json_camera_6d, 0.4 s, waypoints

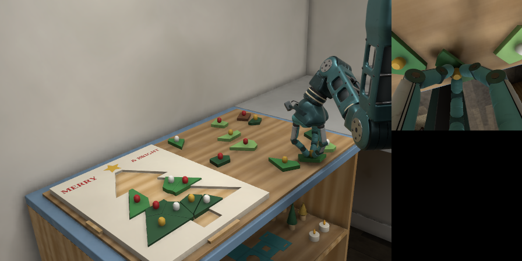R 338 60 1159, 15 91 39, 99 -13 -8, 10, tips 0 -14 152, 12 7 152, -12 7 152. Base. Camera 566, -6 -92 -39
{"arm": {"position": [0.338, 0.060, 1.159], "rotation": [0.019, -0.396, 0.918, 0.989, -0.129, -0.076], "gripper": 0.010, "thumb": [0.000, -0.014, 0.152], "index": [0.012, 0.007, 0.152], "middle": [-0.012, 0.007, 0.152]}, "base": [0.000, 0.000, 0.000]}

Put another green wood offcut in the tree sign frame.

{"arm": {"position": [0.306, 0.014, 1.172], "rotation": [-0.266, -0.484, 0.834, 0.956, -0.246, 0.162], "gripper": 0.000, "thumb": [0.000, -0.002, 0.146], "index": [-0.004, -0.003, 0.142], "middle": [0.003, -0.002, 0.143]}, "base": [0.000, 0.000, 0.000]}
